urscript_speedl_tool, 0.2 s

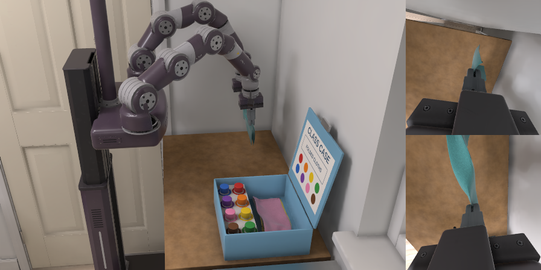R 195 832 1587, 6 100 1, 99 -6 9, 2. L 179 830 1759, 7 100 1, 99 -7 9, 3. Base. Camera 1009, 0 49 87, 100 1 0

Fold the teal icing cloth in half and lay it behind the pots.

speedl(in_tool([-0.067, -0.012, -0.160, -0.12, -0.03, -0.01]), a=5) # right
rq_move(240) # right
speedl(in_tool([-0.067, -0.015, -0.161, -0.09, -0.02, 0.00]), a=5) # left
rq_move(240) # left
set_base([0.000, 0.000, 0.00])
